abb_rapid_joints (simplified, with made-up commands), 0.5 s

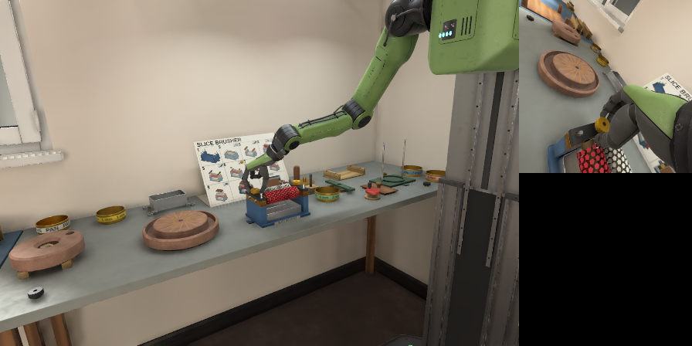R joints -9 38 92 -58 57, 428 -474 124, 3 -12 -99, 72 -68 10, 31, tips 15 24 125, 24 70 125, 6 69 125, -10 40 63. Torso joints 893. Base. Camera 829 452 438, -40 -88 -25, -90 42 -5
MoveAbsJ [-8.8,37.9,92.2,-57.7,57.2], v10, fine, tool0;
g_MoveTo 30.6;
Set_thumb [15.0,23.8,124.8];
Set_index [24.0,69.7,124.9];
Set_middle [5.7,69.1,125.0];
Set_ring [-10.0,40.4,63.5];
Set_torso [892.6];
Set_base [0.0,0.0,0.0];

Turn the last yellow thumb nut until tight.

MoveAbsJ [-9.2,37.9,92.1,-56.6,56.8], v10, fine, tool0;
g_MoveTo 29.0;
Set_thumb [14.8,26.4,124.3];
Set_index [24.0,68.4,124.9];
Set_middle [6.2,67.1,125.1];
Set_ring [-10.0,40.7,65.1];
